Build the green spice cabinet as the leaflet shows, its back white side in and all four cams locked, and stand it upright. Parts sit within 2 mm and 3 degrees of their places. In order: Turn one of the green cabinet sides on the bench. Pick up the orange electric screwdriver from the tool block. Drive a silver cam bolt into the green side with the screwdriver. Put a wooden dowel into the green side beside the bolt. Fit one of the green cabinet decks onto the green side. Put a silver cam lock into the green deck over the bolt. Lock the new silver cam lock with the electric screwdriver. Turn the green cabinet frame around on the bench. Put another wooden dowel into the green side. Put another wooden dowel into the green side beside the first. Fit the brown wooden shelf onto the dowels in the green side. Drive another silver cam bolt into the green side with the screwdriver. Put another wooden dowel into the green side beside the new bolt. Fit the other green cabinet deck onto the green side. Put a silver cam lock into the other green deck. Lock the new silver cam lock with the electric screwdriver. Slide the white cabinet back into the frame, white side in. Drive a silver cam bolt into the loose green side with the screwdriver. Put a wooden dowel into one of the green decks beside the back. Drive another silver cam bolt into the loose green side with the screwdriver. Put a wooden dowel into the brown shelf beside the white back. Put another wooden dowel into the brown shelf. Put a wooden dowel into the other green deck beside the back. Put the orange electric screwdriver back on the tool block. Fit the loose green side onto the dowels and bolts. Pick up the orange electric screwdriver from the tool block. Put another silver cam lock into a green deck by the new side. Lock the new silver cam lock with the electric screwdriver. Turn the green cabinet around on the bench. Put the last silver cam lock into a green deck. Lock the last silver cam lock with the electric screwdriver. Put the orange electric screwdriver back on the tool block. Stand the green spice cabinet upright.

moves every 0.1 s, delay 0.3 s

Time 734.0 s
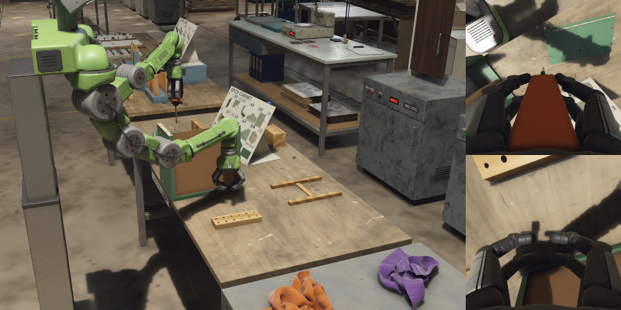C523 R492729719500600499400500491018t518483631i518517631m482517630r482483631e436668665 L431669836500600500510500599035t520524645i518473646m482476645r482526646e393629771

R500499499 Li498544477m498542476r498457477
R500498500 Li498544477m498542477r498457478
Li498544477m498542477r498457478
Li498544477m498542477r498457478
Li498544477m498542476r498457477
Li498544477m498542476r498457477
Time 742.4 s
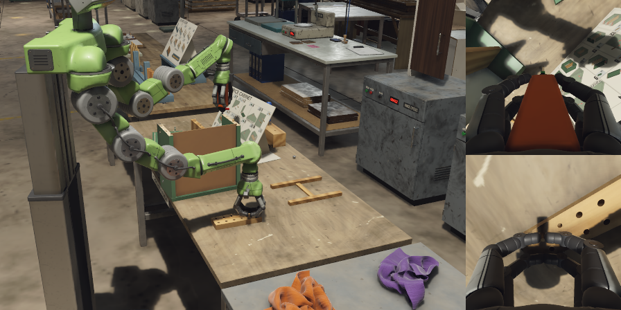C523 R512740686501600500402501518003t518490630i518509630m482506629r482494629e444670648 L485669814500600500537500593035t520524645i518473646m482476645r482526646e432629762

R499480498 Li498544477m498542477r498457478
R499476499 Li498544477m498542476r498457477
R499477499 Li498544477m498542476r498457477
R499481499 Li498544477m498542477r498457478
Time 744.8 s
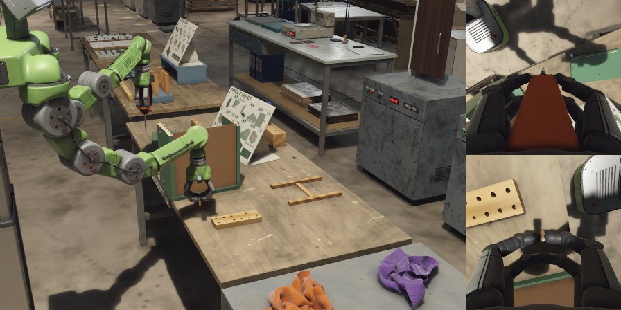C523 R465727690501600501401501487003t518490630i518509630m482506629r482494629e412668635 L400669804501600500506500600035t520524645i518473646m482476645r482526646e366629740

Li498544477m498542476r498457477
Li498544477m498542477r498457478
Li498544477m498542477r498457478
Li498544477m498542476r498457477
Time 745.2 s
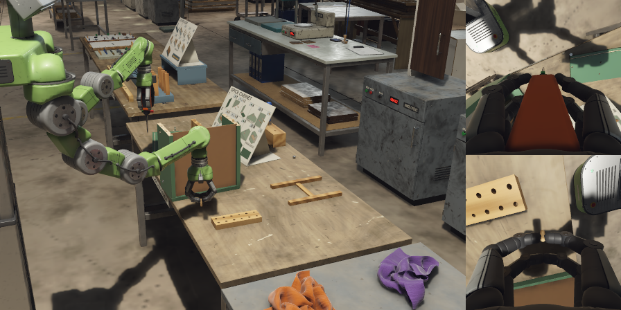C523 R466728692500600500401500487003t518490630i518509630m482506629r482494629e412668635 L402670806500600500507500600035t520524645i518473646m482476645r482526646e366629740

Li498544477m498542476r498457477
Li498544477m498542477r498457478
Li498544477m498542477r498457478
Li498544477m498542476r498457477
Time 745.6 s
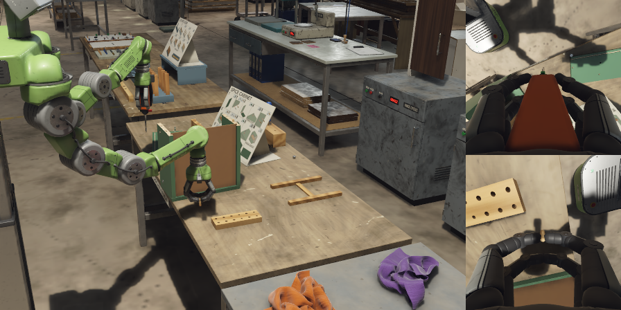C523 R465727691501600501401501487003t518490630i518509630m482506629r482494629e412668634 L400669805500600500506500600035t520524645i518473646m482476645r482526646e365629739

Li498544477m498542476r498457477
L498497497i498544477m498542476r498457477
Li498544477m498542477r498457478
Li498544477m498542477r498457478
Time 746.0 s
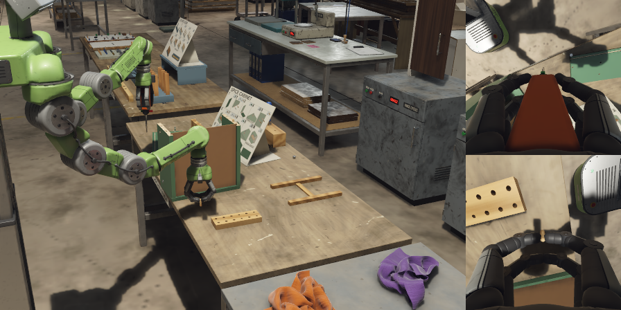C523 R466727691500600500401501487003t518490630i518509630m482506629r482494629e412668634 L401669805500600500507500600035t520524645i518473646m482476645r482526646e365629739

Li498544477m498542476r498457477
R498497499 Li498544477m498542476r498457477
R496492499 Li498544477m498542477r498457478
R492483500500499500500 Li498544477m498542477r498457478
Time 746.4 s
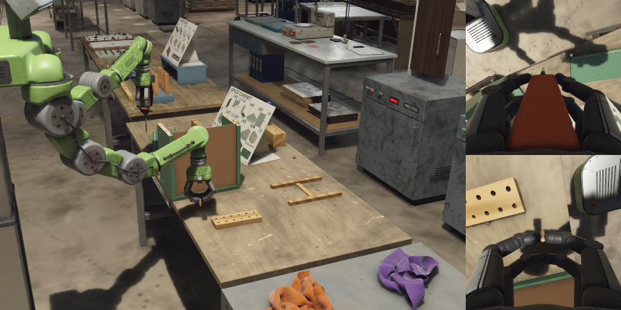C523 R465727691500600500401501487003t518490630i518509630m482506629r482494629e412668634 L401669805500600500506500600035t520524645i518473646m482476645r482526646e365629739

R487472501500497500500 Li498544477m498542476r498457477
R483462503500497500500 Li498544477m498542476r498457477
R480457505499497500500 Li498544477m498542476r498457477
R478454507499496500500 Li498544477m498542477r498457478
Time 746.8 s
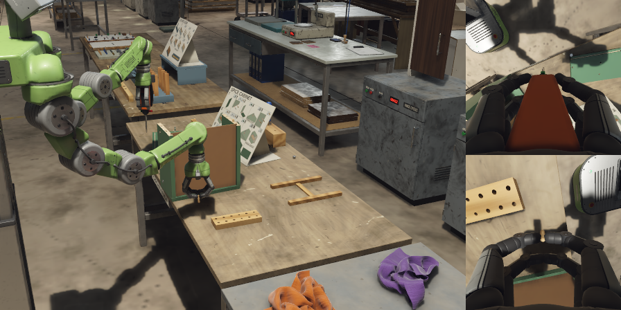C523 R463722692501600500401501486003t518490630i518509630m482506629r482494629e411668634 L401669805500600500506500600035t520524645i518473646m482476645r482526646e365629739

R478453508499496501500 Li498544477m498542477r498457478
R478454510499496501500 Li498544477m498542476r498457477
R478455512499495501500 Li498544477m498542476r498457477
R478456516499495500500 Li498544477m498542477r498457478
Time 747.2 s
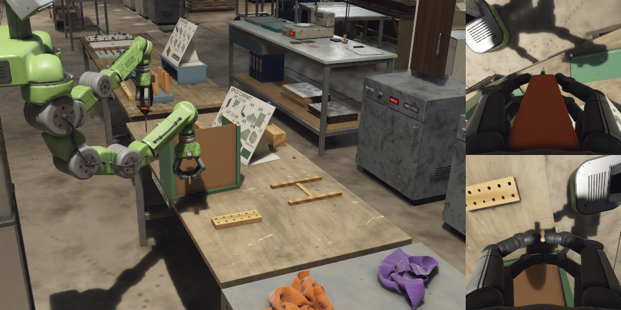C523 R455704695501600500402501481003t518490630i518509630m482506629r482494629e408664636 L401669805500600500506500600035t520524645i518473646m482476645r482526646e365629739

R478458520500496500500 Li498544477m498542477r498457478
R478461524500495501500 Li498544477m498542476r498457477
R479465528500495501500 Li498544477m498542476r498457477
R480469533500495500500 Li498544477m498542477r498457478
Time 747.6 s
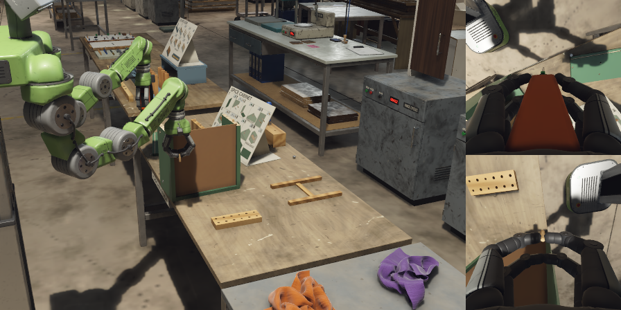C523 R445684702501600499403501474003t518490630i518509630m482506629r482494629e405651641 L401669805500600500506500600035t520524645i518473646m482476645r482526646e365629739

R481475538500495500500 Li498544477m498542477r498457478
R483480542501495500500 Li498544477m498542476r498457477
R485484544502495500500 Li498544477m498542476r498457477
R487487540502496500500 Li498544477m498542476r498457477
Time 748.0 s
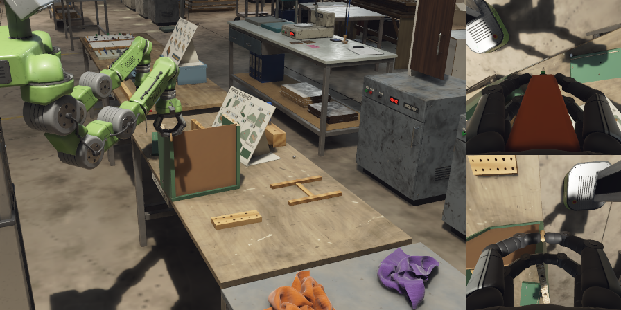C523 R437670716501600499406500467003t518490630i518509630m482506629r482494629e403636650 L401669805500600500507500600035t520524645i518473646m482476645r482526646e365629739

R490492530502497500500 Li498544477m498542477r498457478
R493495517502498500500 Li498544477m498542477r498457478
R496497505 Li498544477m498542476r498457477
R499499499 Li498544477m498542476r498457477
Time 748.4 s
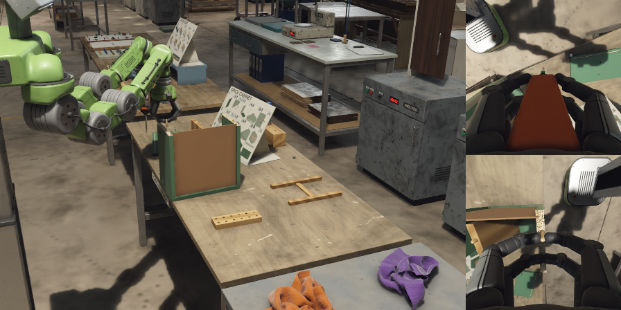C523 R431664735500600499408500460003t518490630i518509630m482506629r482494629e403626666 L401669805500600500506500600035t520524645i518473646m482476645r482526646e365629739

Li498544477m498542477r498457478
Li498544477m498542477r498457478
Li498544477m498542476r498457477
Li498544477m498542476r498457477
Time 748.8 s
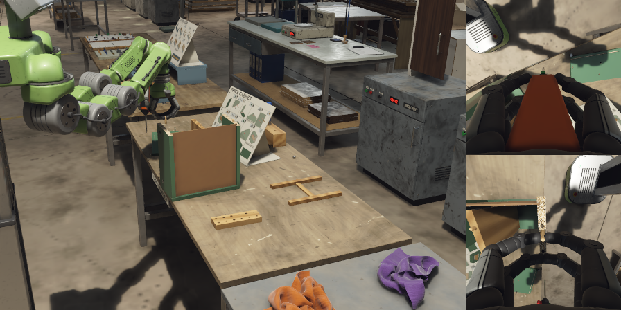C523 R430663739500600500409500459003t518490630i518509630m482506629r482494629e402623669 L401669805500600500506500600035t520524645i518473646m482476645r482526646e365629739

Li498544477m498542476r498457477
Li498544477m498542477r498457478
R499499496 Li498544477m498542477r498457478
Li498544477m498542476r498457477
